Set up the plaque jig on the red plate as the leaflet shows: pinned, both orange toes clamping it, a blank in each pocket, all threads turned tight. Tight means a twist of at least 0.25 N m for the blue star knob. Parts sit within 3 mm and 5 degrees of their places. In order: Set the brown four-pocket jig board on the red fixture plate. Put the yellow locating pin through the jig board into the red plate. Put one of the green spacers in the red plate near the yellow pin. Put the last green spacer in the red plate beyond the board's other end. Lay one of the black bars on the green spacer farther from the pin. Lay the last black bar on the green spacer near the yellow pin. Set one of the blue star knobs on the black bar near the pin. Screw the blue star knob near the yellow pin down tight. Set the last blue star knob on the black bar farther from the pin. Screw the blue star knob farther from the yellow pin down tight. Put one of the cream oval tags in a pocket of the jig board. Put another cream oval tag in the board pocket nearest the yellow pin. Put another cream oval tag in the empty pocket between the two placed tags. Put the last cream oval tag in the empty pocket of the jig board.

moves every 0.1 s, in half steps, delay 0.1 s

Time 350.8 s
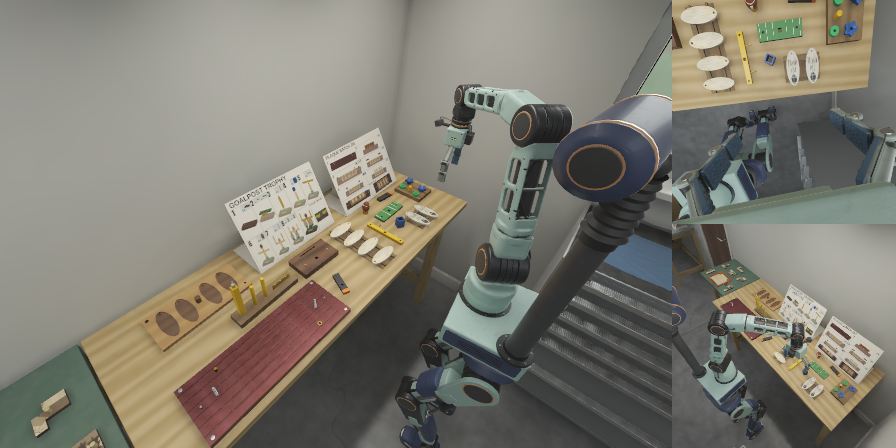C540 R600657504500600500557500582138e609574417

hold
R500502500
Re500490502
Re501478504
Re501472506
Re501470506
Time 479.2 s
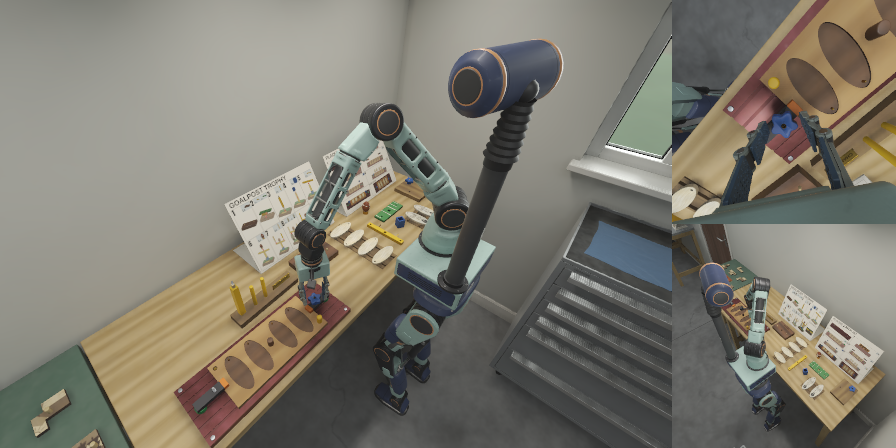C540 R478718407500600500408500461056e524583445

R500500502502396500500
R500500500502396500500
R500500500500394500500
R500502502500394498500
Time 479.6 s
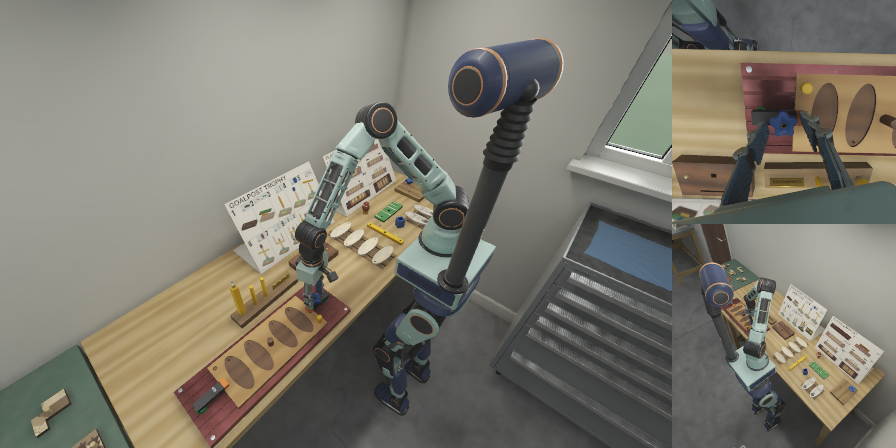C540 R478718407500600501465500406056e522586453

R500500500500394498500
R500500498500394500500
R500500500500422500500
R500500502500464500500
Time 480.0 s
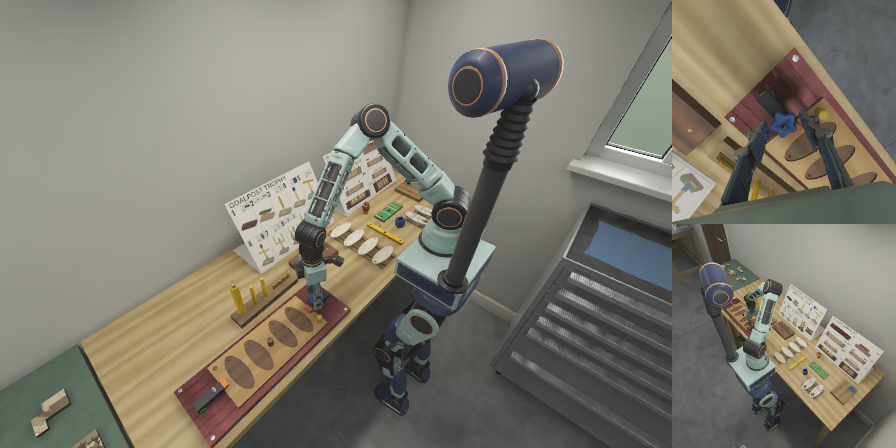C540 R478718407500600500544500410056e519591461

hold
R500500500500500500460
R500500500500502500460
R500500500500502500460
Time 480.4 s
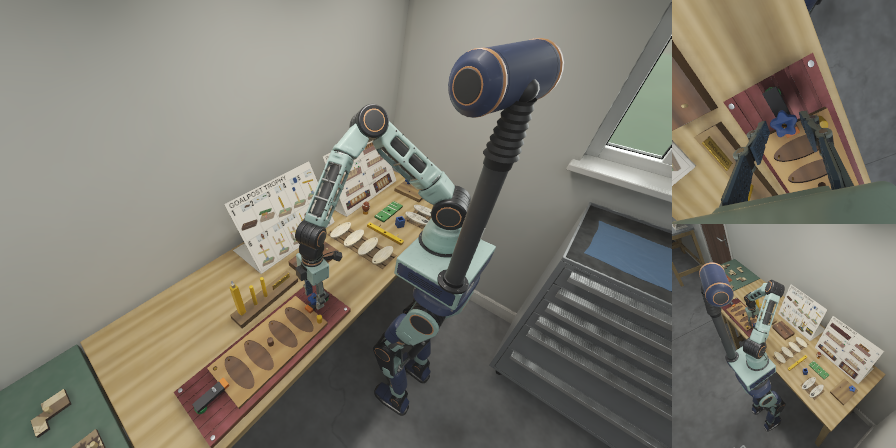C540 R478718407500600500558500418054e518593463

R500500500500500500460
R500500500500500500490
R500500500500500500490
R500500500500500500490
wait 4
R500500500500546500500
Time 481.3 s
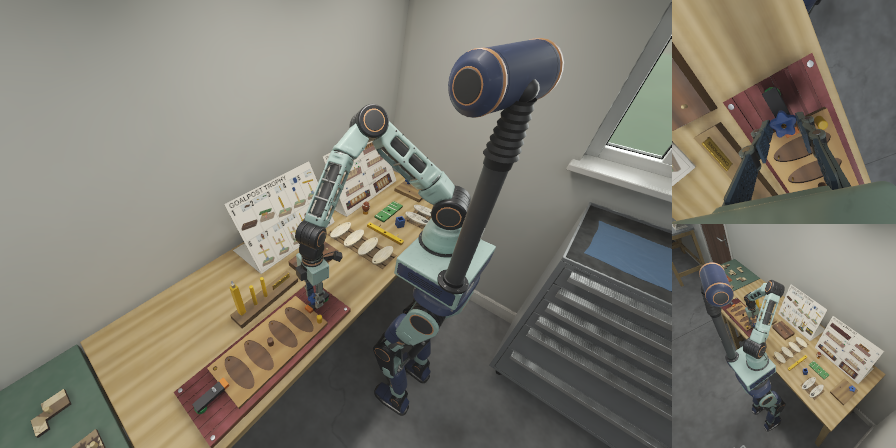C540 R478718407500600500557500418043e518592463

R500500500500592500500
R500500500500608500500
R500500500500610500500
R500500500500608502500
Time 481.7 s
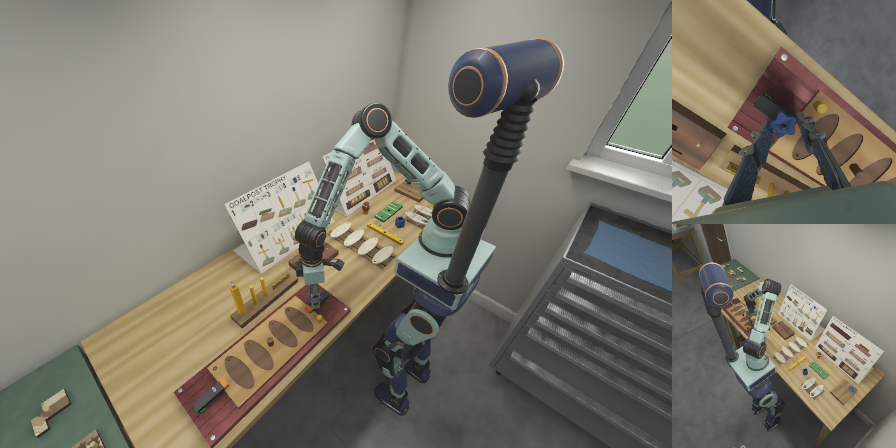C540 R478718407500600500507500400043e520589458

R500500500500608502500
R500500500500608502500
R500500500498608500500
R500500500498608502500
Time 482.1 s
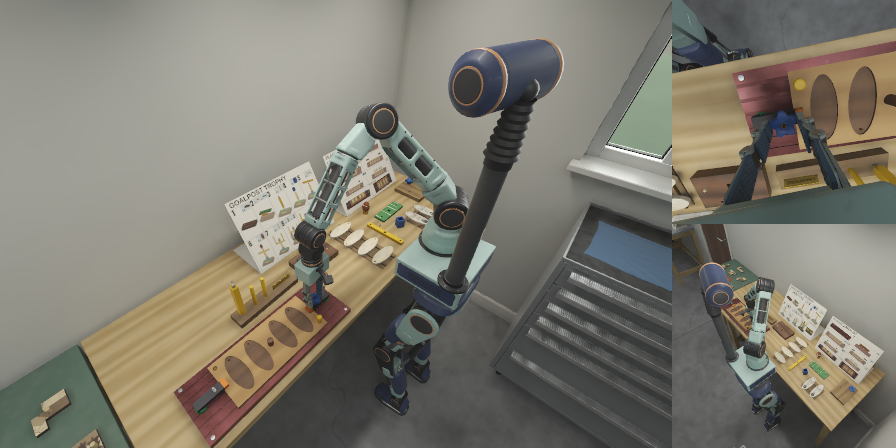C540 R478718407500600501431501427043e523585449

R500500498500610502500
R500500498500608502500
R500500498500606502500
R500500498500608502500
